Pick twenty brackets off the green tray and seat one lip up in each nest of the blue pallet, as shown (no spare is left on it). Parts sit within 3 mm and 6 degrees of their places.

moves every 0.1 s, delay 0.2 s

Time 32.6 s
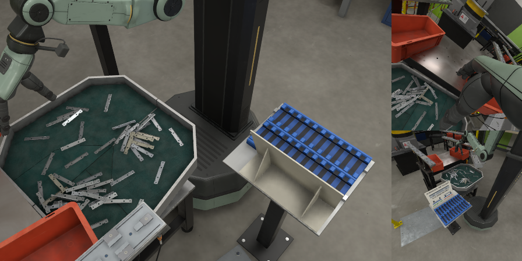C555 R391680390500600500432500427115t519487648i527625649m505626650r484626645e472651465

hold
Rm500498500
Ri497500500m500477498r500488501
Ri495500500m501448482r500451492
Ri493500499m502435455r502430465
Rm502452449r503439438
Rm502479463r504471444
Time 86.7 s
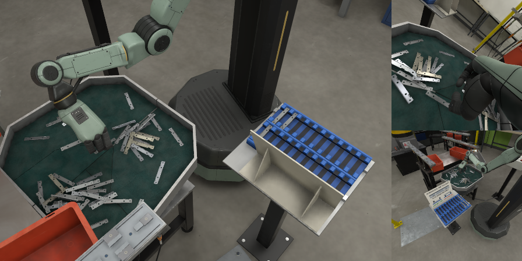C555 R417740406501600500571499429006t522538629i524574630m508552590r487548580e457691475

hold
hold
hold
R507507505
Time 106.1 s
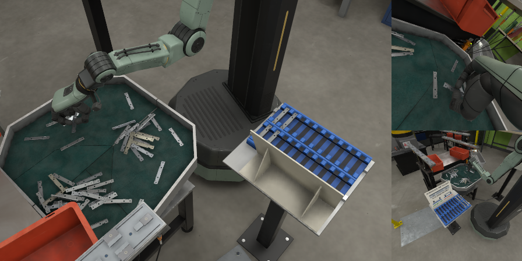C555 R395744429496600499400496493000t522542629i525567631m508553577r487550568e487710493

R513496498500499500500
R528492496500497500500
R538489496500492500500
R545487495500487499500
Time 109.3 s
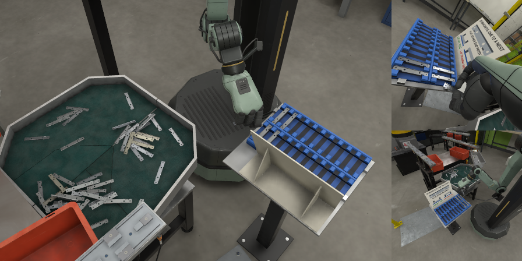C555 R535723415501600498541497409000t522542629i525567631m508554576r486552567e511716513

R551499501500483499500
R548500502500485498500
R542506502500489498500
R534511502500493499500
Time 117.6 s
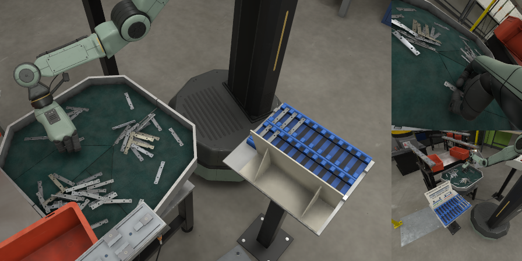C555 R394755415502600497558497418005t522539629i524573631m508552590r487548579e445682480

Rt500503500i500495500
Rt500503500i500495500
Rt500499500i500499500
R500502500t500502498i500498498m500500499r500500499
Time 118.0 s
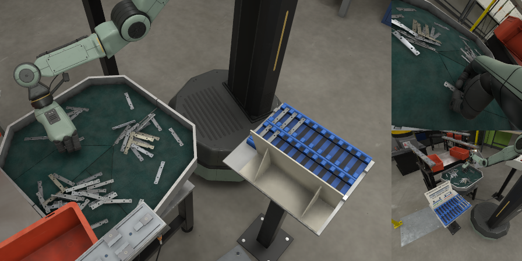C555 R394755415502600497558497418000t522542629i524568631m508552590r487548579e445682480

Rt501504497i501496497m500500496r500500497
Rt501505497r500500496
Ri501495498m500500496
R500498500t501506498m500500496r500500497
R500494500m500500496r500500497
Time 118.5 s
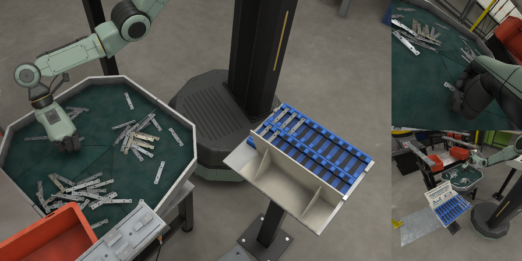C555 R394755415502600497558497418000t522542628i525568630m508552587r487548577e445682480

R500489500
R500485500m500500496r500501497
R500481500
R501479500m500500496r500501497
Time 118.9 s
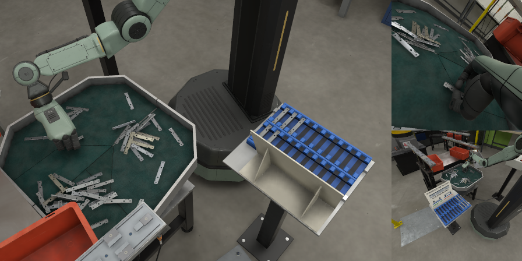C555 R394752415502600497558497418000t522542629i525568630m508552582r487548573e445683480

R501487500
R500496500m500501497r500501497
hold
hold
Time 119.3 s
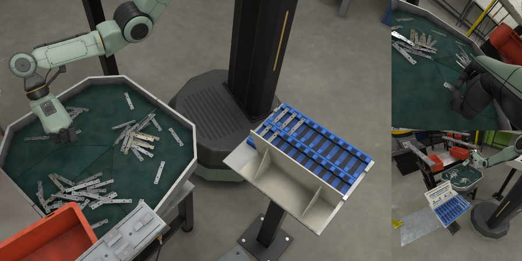C555 R394745415501600497558497418000t522542629i525568630m508552578r487549570e446684480

R513496500m500501499r500502499
R528491501
R537489501500499500500
R540488500
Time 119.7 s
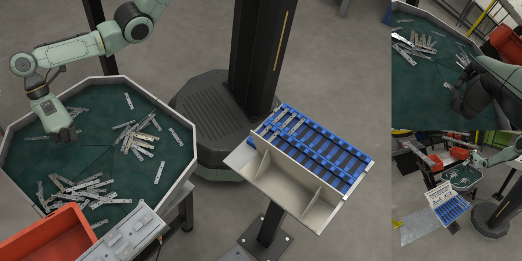C555 R396744415502600497558497418000t522542629i525568630m508553576r487551568e448686481

R544487500500499499500
R548486501500498499500
R551485501500498499500
R552485501500498499500
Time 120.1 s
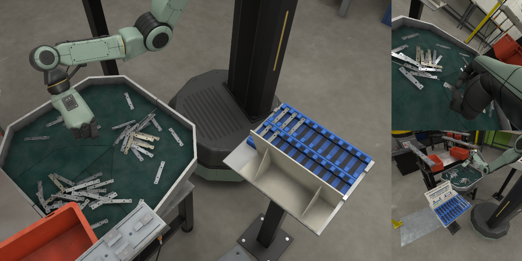C555 R416737416501600497559497419000t522542629i525568630m508554575r487552567e466700486

R552486501
R552487501501498498500
R552488501501497498500
R552489501500497499500
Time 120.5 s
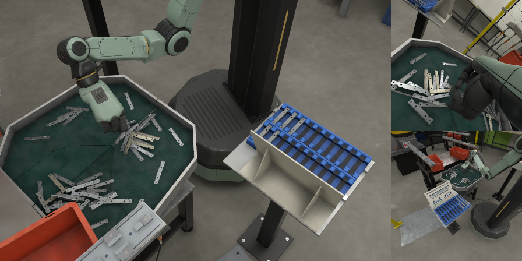C555 R436732416501600497560497420000t522542629i525568630m508554575r487552567e476706489

R553491500500498499500
R553492501500498499500
R553494501500498499500
R553496501500497498500
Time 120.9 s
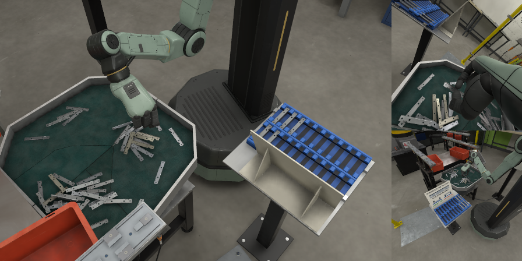C555 R463726417501600497563497423000t522542629i525568630m508554575r487552567e491712494

R553497501
R553497501500498499500
R554497501500498499500
R553497500500498499500
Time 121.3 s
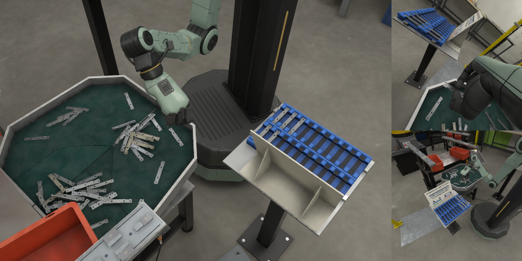C555 R483724418502600498566497425000t522542629i525568630m508554575r487552567e499714499

R553498499499498499500
R553498498499497498500
R553498496
R553497494500498499500
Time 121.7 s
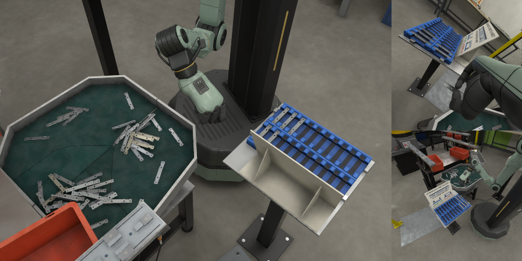C555 R507723418501600498568498427000t522542629i525568630m508554575r487552567e507715505

R552498490500498499500
R551498486499498499500
R548499481
R544500476499499499500
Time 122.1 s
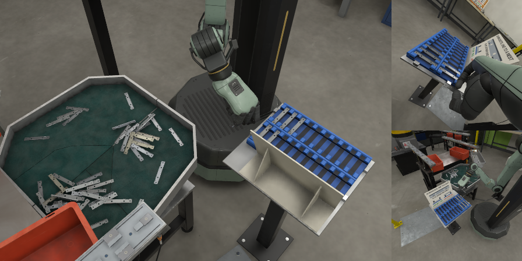C555 R530722416502600498570498429000t522542629i525568630m508554575r487552567e510715505

R536504475
R528509477500499498500
R520513481
R512514485499500499500
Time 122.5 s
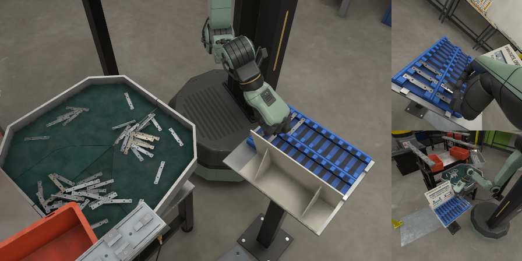C555 R551724406502600499572498430000t522542629i525568630m508554575r487552567e515714494

R506511490
hold
hold
hold
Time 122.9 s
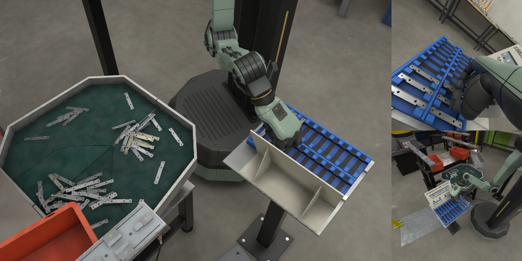C555 R556729400503600499572497431000t522542629i525568630m508554575r487552567e515713493

R500504500499501500500
R500507499499502500500
R500508500
R500507500
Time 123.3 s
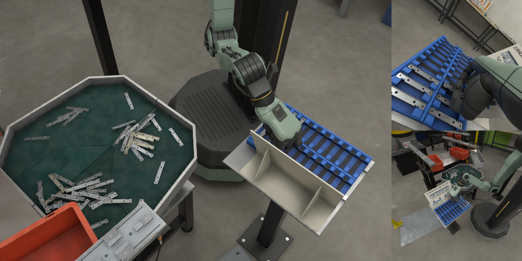C555 R556730400503600498571496430000t522542629i525568630m508554575r487552567e515714494

R500505500
R500502500t500505498i500496498
R500501500t500502499i500499499
Rt500499500i500501500
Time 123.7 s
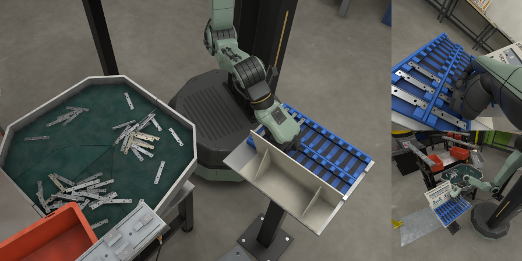C555 R556732400503600497571496429000t522542629i525568630m508554575r487552567e515714495

R500501500501500500500
Rt500498500i500501500
Ri500502500
Rt500496500i500503500
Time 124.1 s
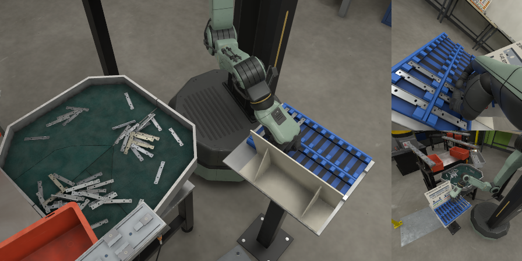C555 R556733400503600498571497429000t522542628i525568630m508554575r487552567e515714495

Rt501495501
hold
hold
Rt500497501
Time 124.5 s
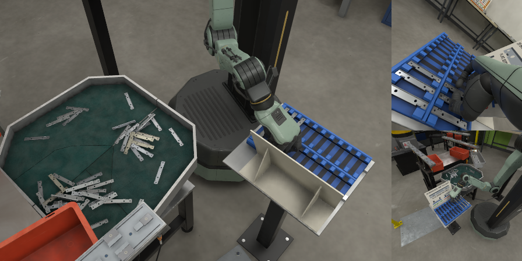C555 R556733400503600498571497429005t523538628i525571630m508554575r487552567e515714495

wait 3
R500495501
R499489502t500496502i500501500
R495482508500500501500t499500500i499502500m500499504r500498503
R489479515502500503500t499503500i499502500m500499507r500497507
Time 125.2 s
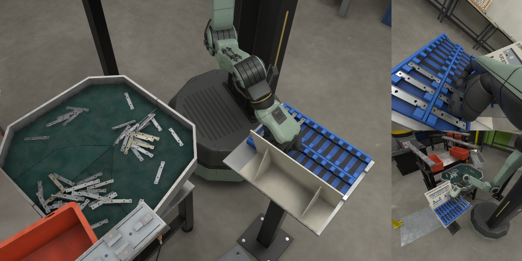C555 R556731400503600498571497429008t523536629i525572630m508554575r487552567e515714494

R479482521502501502500t500504499m500500507r500497508
R468488526501503501500i500501500m500500507r500498508
R461494529501503501500m500500507r500499506
R458498530501503500500
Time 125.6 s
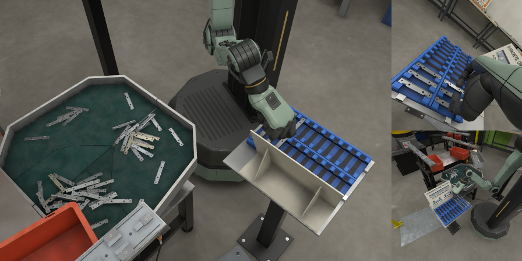C555 R547723409500600499569499428006t522538629i524574631m508553583r487548576e513714498

R455501527501504500500m500500504
R453502523501504501500
R451502518501504501500
R450503514501504501500
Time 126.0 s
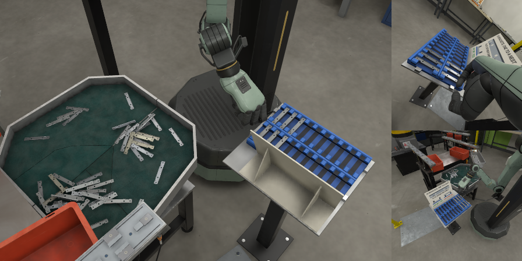C555 R530722420501600499566499425005t522539629i524574631m508553589r487548579e511716508

R449503511501504501500
R448503508501504501500
R447503505500505501500
R447504503501505501500
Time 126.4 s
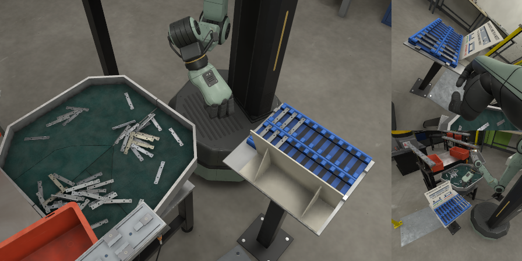C555 R507723426501600499561499421005t522539629i524574631m508553590r487548579e510716512

R447505503501505501500
R447506503501505501500
R447507502501504502500
R448509502500504502500
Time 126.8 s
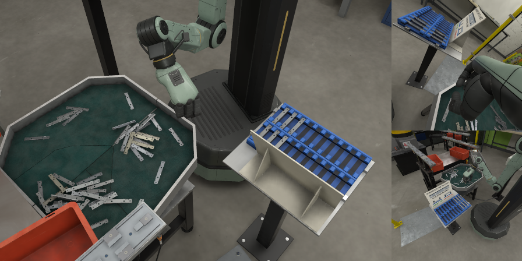C555 R481726427501600500554499416005t522539629i524574631m508553590r487548579e504715507

R448511502500505501500
R448512502501505501500
R448513502500504501500
R449514502500504501500
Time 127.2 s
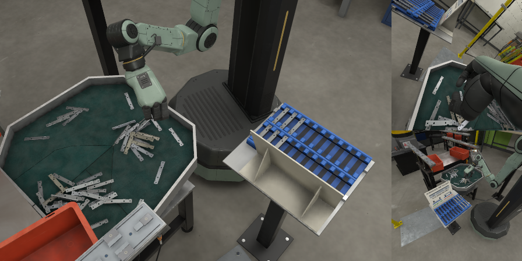C555 R461729428501600500549499413005t522539629i524574631m508553590r487548579e498714503

R452515503500504502500
R455514503500503502500
R460513502500503501500
R465511501
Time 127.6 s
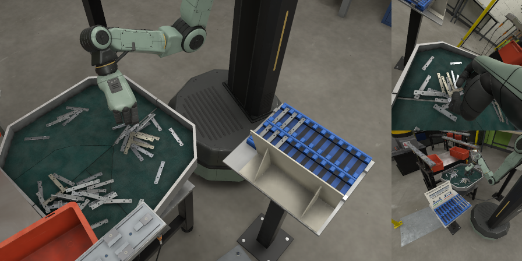C555 R439736429501600500544499410005t522539629i524574631m508553590r487548579e487712499

R472509501500501501500
R479507501
R489504501
hold
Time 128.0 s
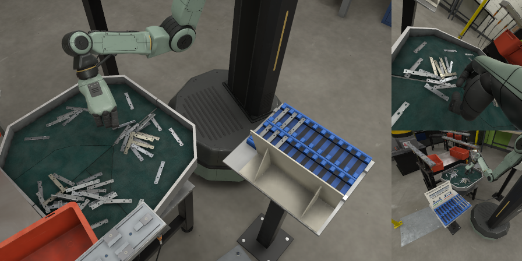C555 R425741429501600500542499409005t522539629i524574631m508553590r487548579e478709497

hold
hold
R508509503
R516519507498500500500
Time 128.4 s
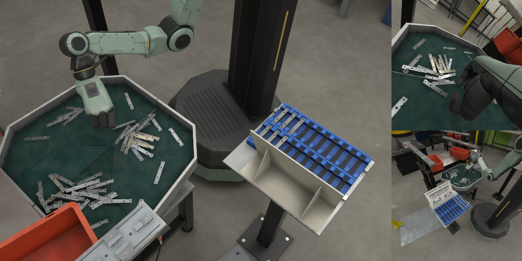C555 R423741429500600500542500409005t522539629i524574631m508553590r487548579e477708496

R517522507497500499500
R513521505
R507519503
R503515501
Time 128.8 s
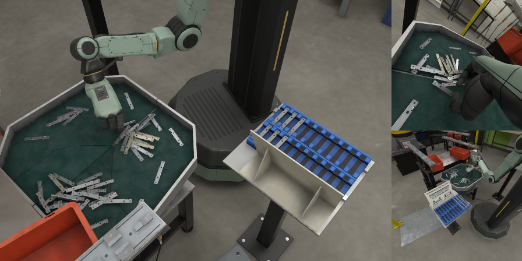C555 R429749432501600497542497409005t522539629i524574631m508553590r487548579e483711500

R500507500
R500502500
hold
Rt500501500i500499500
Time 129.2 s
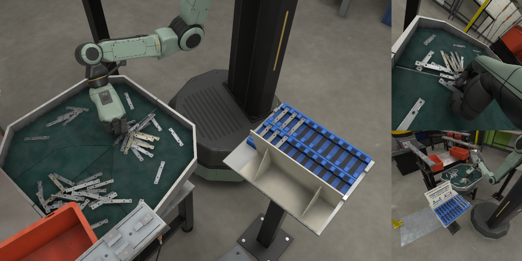C555 R430754432501600497542497409005t522539629i524574630m508553590r487548579e486712502

Rt500504500i501496500
hold
Rt500504500i500496501
Rt500503500i500496501
Rt500503500i500496501
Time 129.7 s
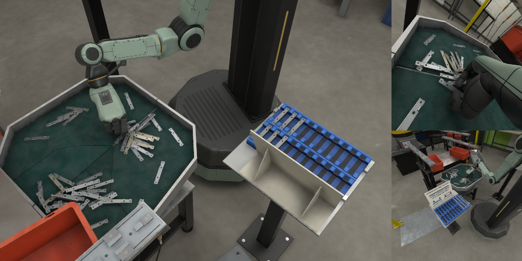C555 R431754432501600497542497409001t522542629i525571630m508553590r487548579e486712502

Rt500500499i500499499
Rt500503497i500497497m500500498r500501498
Rt501506496i501495496m500499496r500500496
Ri501494497
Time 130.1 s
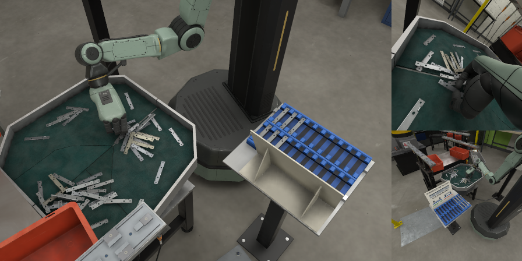C555 R431754432501600497542497409000t522543629i524569631m508553590r487548579e486712502

R500500501t501507497m500500496r500500496
R500497500m500500496r500500497
R500493500m500500496r500500497
R500489500m500500496r500501497
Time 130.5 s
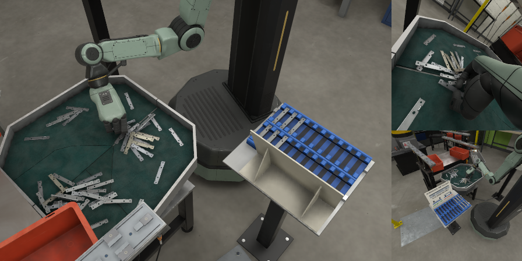C555 R431754432501600497542497409000t522542628i524569630m508552585r487548575e486712502

R500485500
R500481500t501508496i501493497m500500496r500501497
R500479500
R500486500m500501497r500501497
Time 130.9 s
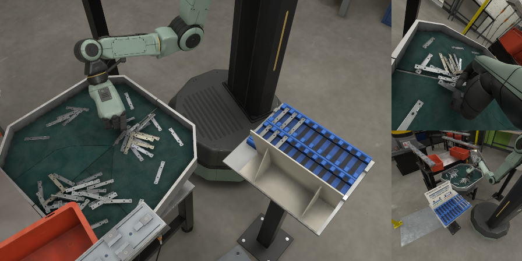C555 R431750432501600497542497409000t522542629i524569630m508552580r487549571e485712501

hold
hold
Rm500501499r500502499
R500500502
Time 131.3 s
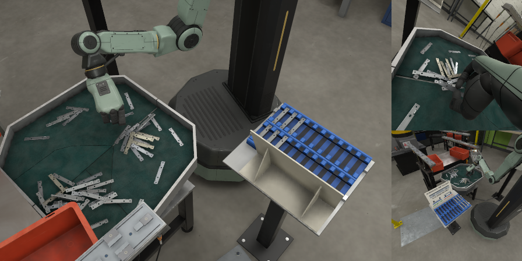C555 R431744432501600497542497409000t522542629i524569630m508553577r487550568e484711501

R502503512t501507497i501494498
R504507523
R504514524i501495498
R504520520
